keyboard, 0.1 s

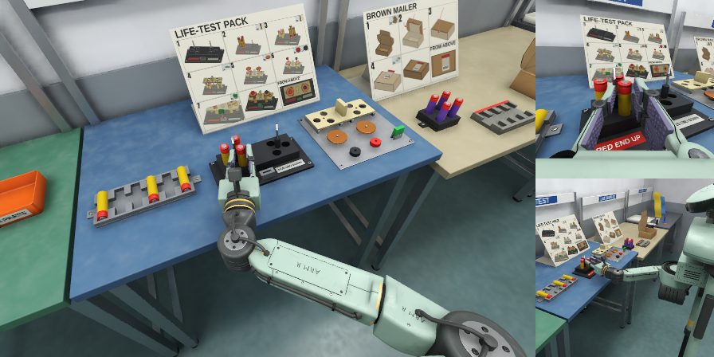R -90 443 476, -5 -1 100, 100 -1 5, 28. Base. Camera 517, -4 74 67, 100 5 0

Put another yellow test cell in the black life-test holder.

> r1 s3
